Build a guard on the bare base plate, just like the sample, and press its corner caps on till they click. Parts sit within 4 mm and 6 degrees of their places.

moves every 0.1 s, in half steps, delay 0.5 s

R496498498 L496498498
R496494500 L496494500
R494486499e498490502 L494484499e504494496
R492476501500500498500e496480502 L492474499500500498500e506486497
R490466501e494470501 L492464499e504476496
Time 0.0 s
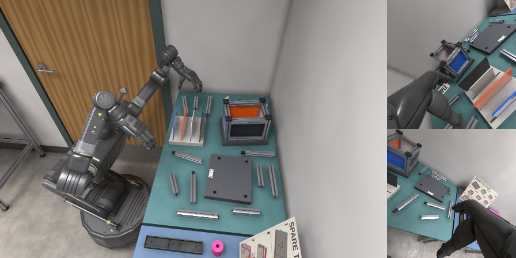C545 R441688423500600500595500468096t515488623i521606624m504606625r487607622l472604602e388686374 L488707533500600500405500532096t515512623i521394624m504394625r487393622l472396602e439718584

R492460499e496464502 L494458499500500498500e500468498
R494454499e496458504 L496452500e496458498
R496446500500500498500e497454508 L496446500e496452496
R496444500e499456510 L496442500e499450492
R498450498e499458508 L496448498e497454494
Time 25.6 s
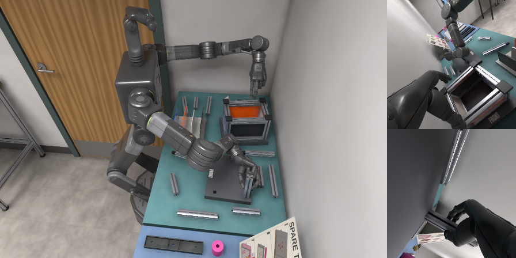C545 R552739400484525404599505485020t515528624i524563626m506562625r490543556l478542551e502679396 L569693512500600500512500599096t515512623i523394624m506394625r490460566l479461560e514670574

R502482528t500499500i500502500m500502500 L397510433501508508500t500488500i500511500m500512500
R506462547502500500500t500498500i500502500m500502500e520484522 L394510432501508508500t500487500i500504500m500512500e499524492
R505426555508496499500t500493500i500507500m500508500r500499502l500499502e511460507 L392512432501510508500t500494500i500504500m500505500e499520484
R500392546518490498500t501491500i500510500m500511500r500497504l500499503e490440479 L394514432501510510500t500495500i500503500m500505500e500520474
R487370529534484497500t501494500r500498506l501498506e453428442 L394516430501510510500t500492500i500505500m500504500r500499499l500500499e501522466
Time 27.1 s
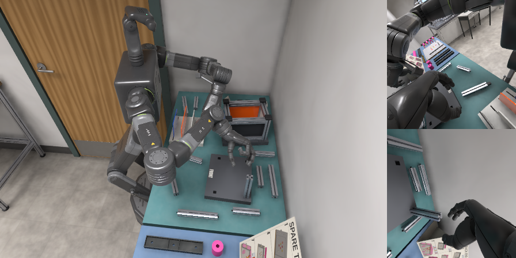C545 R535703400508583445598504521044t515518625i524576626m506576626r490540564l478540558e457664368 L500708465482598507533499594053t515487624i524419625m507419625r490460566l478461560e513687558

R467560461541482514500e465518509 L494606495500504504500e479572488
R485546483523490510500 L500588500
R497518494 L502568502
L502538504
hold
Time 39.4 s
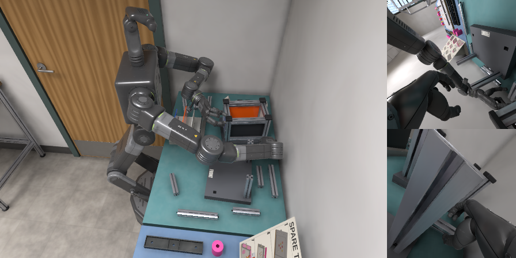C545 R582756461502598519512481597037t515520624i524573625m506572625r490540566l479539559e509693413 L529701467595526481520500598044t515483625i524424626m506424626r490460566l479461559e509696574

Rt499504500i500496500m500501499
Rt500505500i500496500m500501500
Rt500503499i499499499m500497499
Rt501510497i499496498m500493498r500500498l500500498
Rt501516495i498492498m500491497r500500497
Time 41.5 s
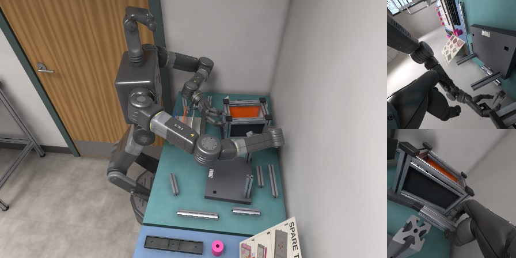C545 R582726460505599515529484594020t515529624i524564625m506564625r490542557l479541551e506678400 L529701467595526481520500598044t515483625i524424626m506424626r490460566l479461559e509696574

R465428421491562509500
R467448421493558509500
R472464431493550509500
R483480460495532508500
hold
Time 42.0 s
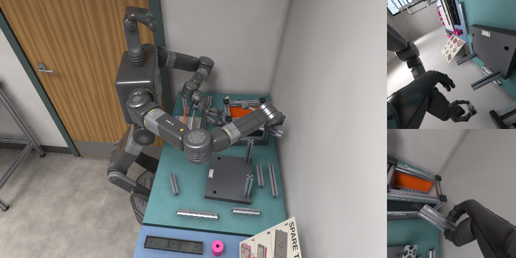C545 R577699448504600504570494571020t515529624i524564625m506564625r490542556l478542551e496659389 L529701467595526481520500598044t515483625i524424626m506424626r490460566l479461559e509696574

hold
hold
R498496502
B500497500
B498488500
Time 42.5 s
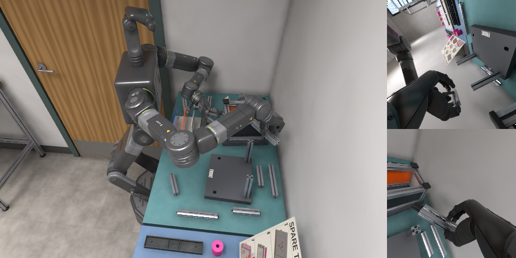C545 R573693436500600500588500548020t515529624i524564625m506564625r490542556l478542551e487654382 L529701467595526481520500598044t515483625i524424626m506424626r490460566l479461559e509696575

B496475500
B493463499
B492454499
B491450499
B492450499
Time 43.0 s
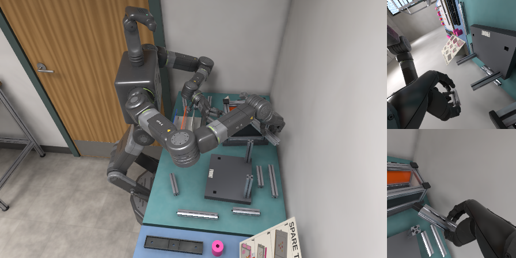C545 R573693435500600500588501548020t515529624i524564625m506564625r490542556l478542551e487654381 L529701466595526481520500598044t515483625i524424626m506424626r490460566l479461559e509696573

R499496508 B492454499
B494463500
B496474500
B498487500
hold
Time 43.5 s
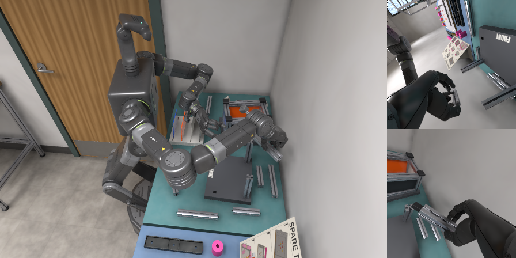C545 R570693410500600500588500548020t515529624i524564625m506564625r490542556l478542551e484654357 L526701441595526481520499598044t515483625i524424626m506424626r490460566l479461559e506696549

hold
hold
hold
hold
hold
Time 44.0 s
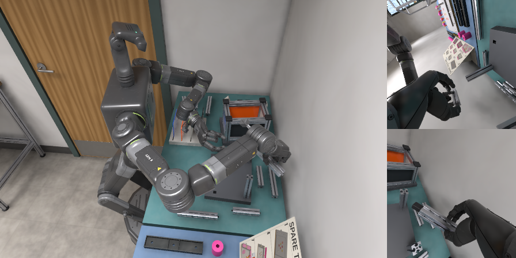C545 R568693400500600500588500548020t515529624i524564625m506564625r490542556l478542551e483654346 L525701431595526481520500598044t515483625i524424626m506424626r490460566l479461559e505696539

hold
hold
R497496506 L516492523503492514500
R498496502 L537486541505482533500
L555480557506474547500
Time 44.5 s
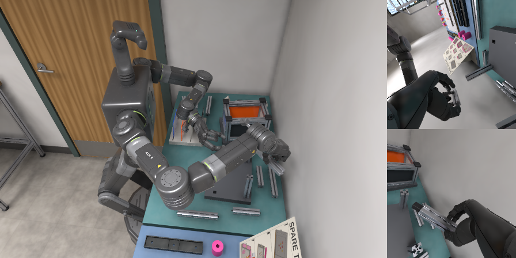C545 R568693399500600500588500548020t515529624i524564625m506564625r490542556l478542551e482654346 L525701430595526481520499598044t515483625i524424626m506424626r490460566l479461559e505696538

R502496500 L561480562503472553500
R522498498494494495500 L561478564501470556500
R542502504485488491500 L557478563499470556500
R538512529472476481500 L557480563495470558500
R515524560460466472500 L559482561493472558500
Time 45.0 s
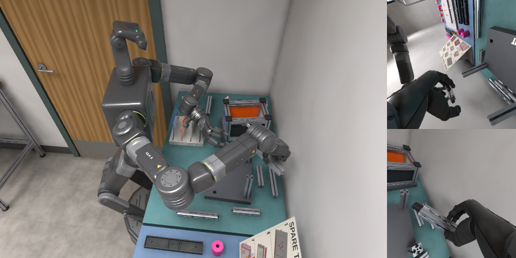C545 R568693399500600500588500548020t515529624i524564625m506564625r490542556l478542551e482654346 L531700437590543491510499600044t515483625i524424626m506424626r490460566l479461559e506690541

R481530579457460466500 L559482561489472555500
R456530585457460462500e504494504 L557480563487470555500
R438532583459460458500 L560482568483468555500
R431534578464460455500 L562484568481470553500
R427536574468458453500 L564486570480472548500
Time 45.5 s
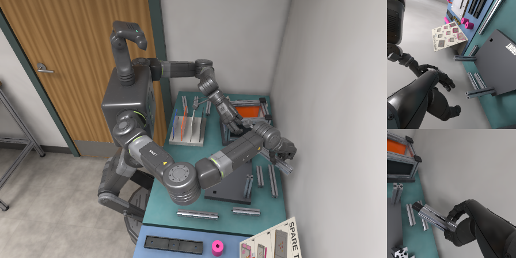C545 R576697405516597480577500563020t515529624i524564625m506564625r490542556l478542551e489653351 L547697455553584510482500598044t515483625i524424626m506424626r490460566l479461559e507681547

R427536572470458453500 L557488561482476541500
R423538572472458449500 L535492541488486525500
R420540569476460448500
R412542569483460446500
R408542568487460445500e509582511
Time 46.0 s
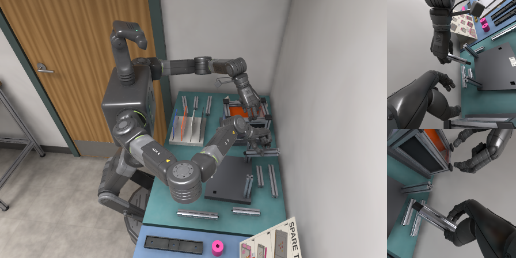C545 R562705425560572465550500587020t515529624i524564625m506564625r490542556l478542551e489656351 L562694472507600503457500590044t515483625i524424626m506424626r490460566l479461559e507678549

R402548566491460445500e505590514
R400550563492464449500e504594520
R409544550495472461500e498584522
R424536538498480472500e498564522
R450534524500488482500
